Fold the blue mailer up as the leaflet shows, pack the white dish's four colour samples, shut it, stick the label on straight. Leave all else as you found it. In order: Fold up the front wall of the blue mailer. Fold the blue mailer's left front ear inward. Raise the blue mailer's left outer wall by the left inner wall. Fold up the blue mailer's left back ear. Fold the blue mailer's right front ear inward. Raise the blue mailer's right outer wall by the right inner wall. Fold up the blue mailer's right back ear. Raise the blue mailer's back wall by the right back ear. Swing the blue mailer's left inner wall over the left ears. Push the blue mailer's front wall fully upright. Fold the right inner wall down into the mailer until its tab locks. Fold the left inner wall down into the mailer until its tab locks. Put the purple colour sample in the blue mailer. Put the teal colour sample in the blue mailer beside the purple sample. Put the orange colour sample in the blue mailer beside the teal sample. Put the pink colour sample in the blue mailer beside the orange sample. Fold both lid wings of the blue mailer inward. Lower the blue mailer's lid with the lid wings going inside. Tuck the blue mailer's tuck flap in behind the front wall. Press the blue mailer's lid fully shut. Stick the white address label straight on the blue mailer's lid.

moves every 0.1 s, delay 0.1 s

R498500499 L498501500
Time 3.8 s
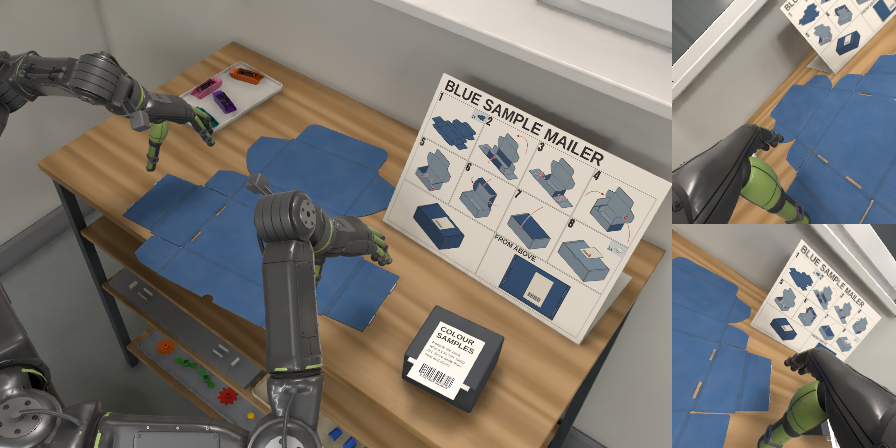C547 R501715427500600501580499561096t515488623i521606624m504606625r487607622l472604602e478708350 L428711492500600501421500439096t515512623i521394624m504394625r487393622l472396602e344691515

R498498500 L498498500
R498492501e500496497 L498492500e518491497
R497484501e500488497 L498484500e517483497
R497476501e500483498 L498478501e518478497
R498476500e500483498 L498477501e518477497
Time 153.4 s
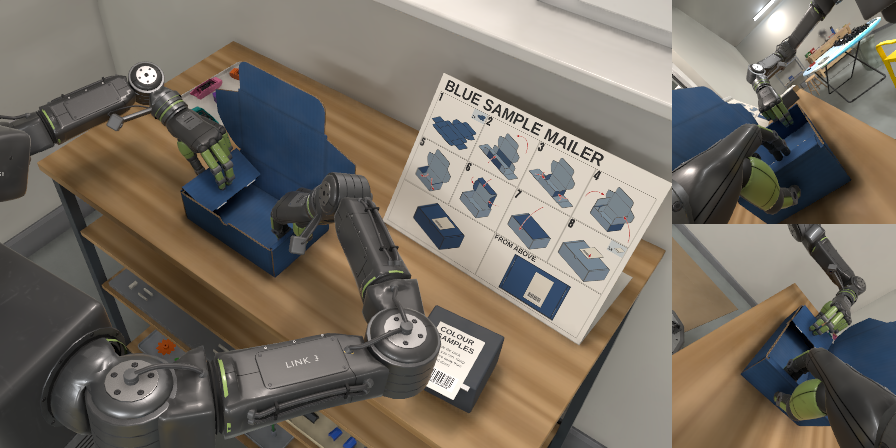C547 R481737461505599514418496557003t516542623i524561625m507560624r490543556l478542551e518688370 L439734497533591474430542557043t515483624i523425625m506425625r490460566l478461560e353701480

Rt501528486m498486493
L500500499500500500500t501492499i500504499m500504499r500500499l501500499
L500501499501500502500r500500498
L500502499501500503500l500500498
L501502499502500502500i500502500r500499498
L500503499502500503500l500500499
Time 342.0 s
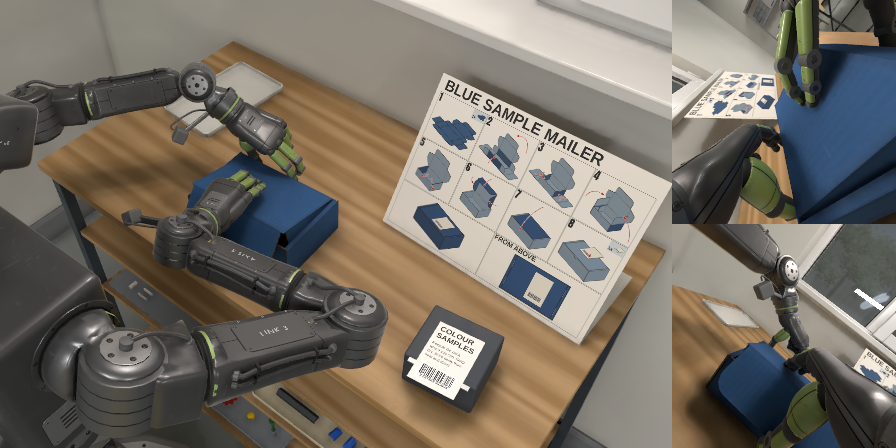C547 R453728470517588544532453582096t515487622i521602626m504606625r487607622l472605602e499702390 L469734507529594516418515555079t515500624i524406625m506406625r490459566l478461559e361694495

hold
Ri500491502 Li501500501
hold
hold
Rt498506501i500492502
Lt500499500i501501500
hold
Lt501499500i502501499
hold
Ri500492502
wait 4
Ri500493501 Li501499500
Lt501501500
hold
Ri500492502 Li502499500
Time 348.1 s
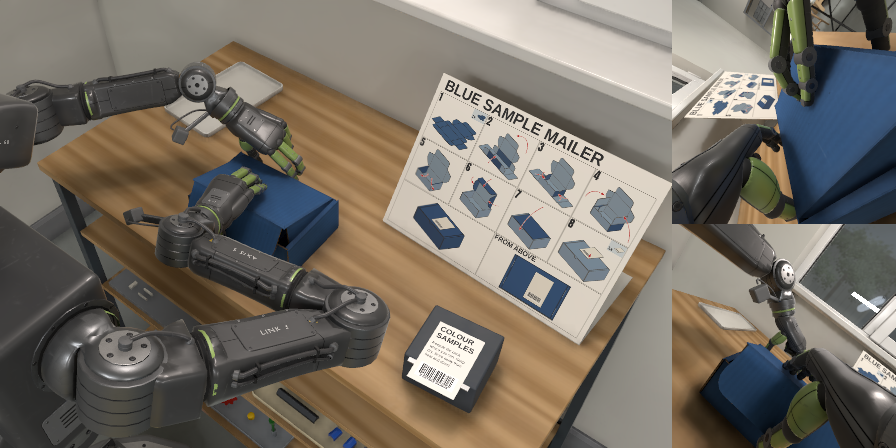C547 R454726472518587547532450581095t516489623i521598626m504599625r487596622l472596606e499700389 L469734507529594516418516555079t515500624i523405625m506406625r490459566l478461559e361694495

R503492505i499499500m500500501
R503491506t500511502i499499500m500498500 Li502500500
R502490505501500499500t500510501i499498500
R502491505t499511501m500498500
R502492506500500500500t499510501i500499500 Lt500501501
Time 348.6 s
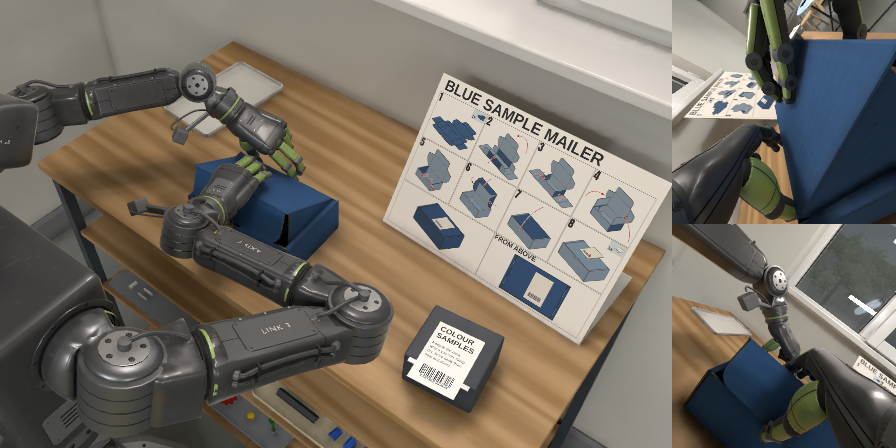C547 R456721474518585549531448580084t516498625i521594627m504601625r487598622l472598605e500698389 L469734507529594516418516555079t515500624i524406625m506406625r490459566l478461559e361694495

R503494508498501500500t499511501i500498500m500498500r500499500l501499501
R504496508498501500500t500511501i500498500m500498500
R502499506499500500500t500512501m500498500
Rt500512500i500498499m500498500r500499500
Rt500512500i500498499m500498500
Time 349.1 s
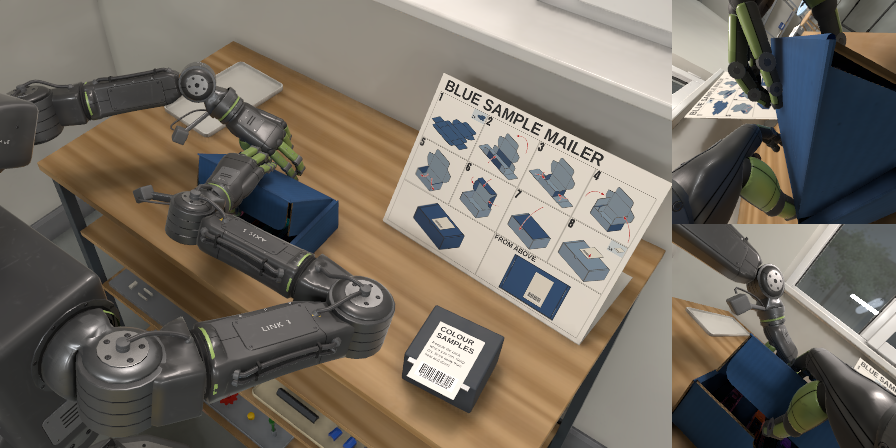C547 R459719477518586547531450580074t515504626i520589628m504598626r487597622l473597606e501696390 L469734507529594516418516555080t515501625i524406625m506406625r490459566l478461559e361694495

Rt500512500i500496499m500497500r500499500l500499500
Rt500512500i500494499m500497500r500498500l500498501
Rt500512500i500491499m500497500 Li501500500
Rt500513499i500489499m500496500r500496500l500498501
Rt501514498i500487499m500495500r500496500l500497501
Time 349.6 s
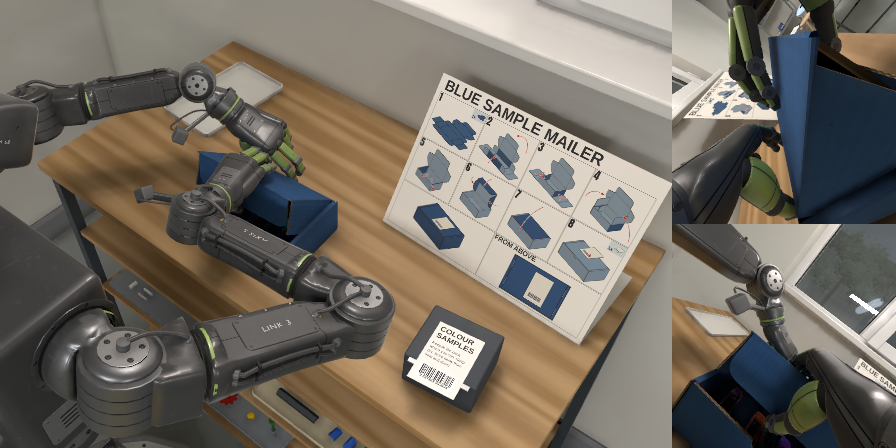C547 R459719477518586547531449580065t515511626i521589627m504593626r488594622l473595607e501696390 L469734506529594516418516556080t515501625i525405625m506406625r490459566l478461559e361694495

Rt501515498i500486499m500495500r500496500l500497501
Rt501517497m500493499r500495500l500495502 Li499500500
Rt501512498i500487499m500494499r500492500l500493501
Rt500506498i500490499r500493500l500493501
Rt500502499i500493500m500501500
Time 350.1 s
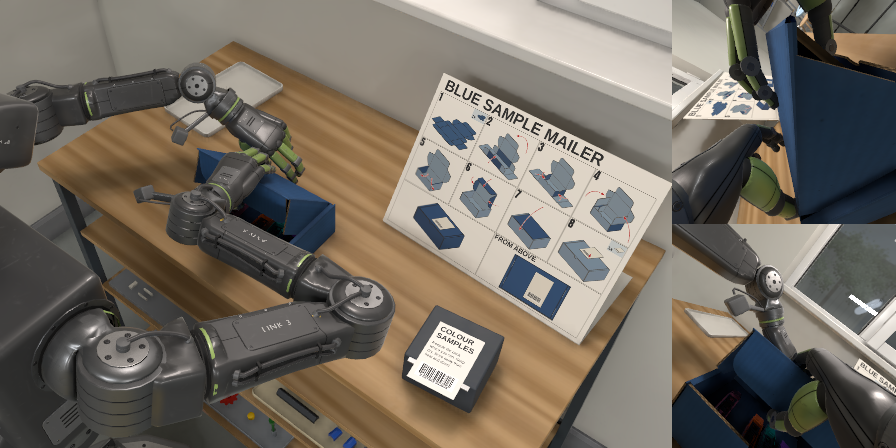C547 R459719477518586548531449580055t515516625i521588625m504586625r488584622l473585609e501696390 L468734506529594516418516556080t515501625i524405625m506406625r490459566l478461559e361694495

Rt500500499i500495500m500503500
Rt500501500
Rt500499500i500496500m500500501
R498501500
Rt499500500i500497500
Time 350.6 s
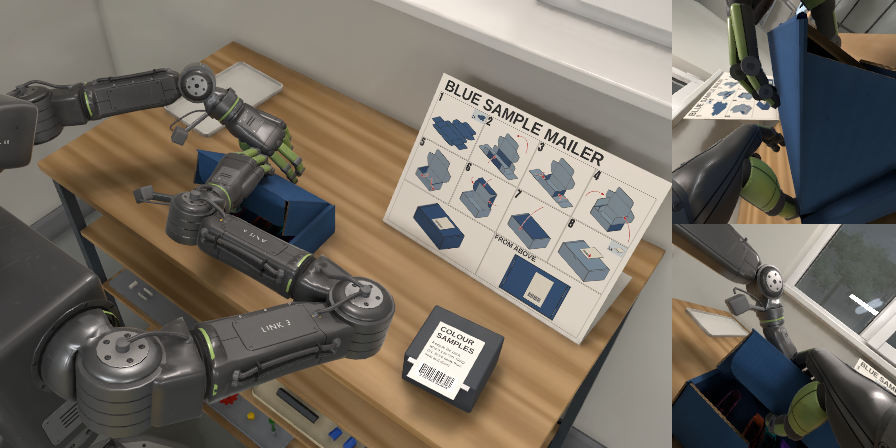C547 R459719477518586548531449580062t516511624i521588625m504588625r488583622l472584609e501696390 L468734506529594516418516556080t515501625i524405625m506406625r490459566l478461559e361694495

Rt499500500m500500499
hold
Rt499501500
Rt499501500i500498500m500501500
hold
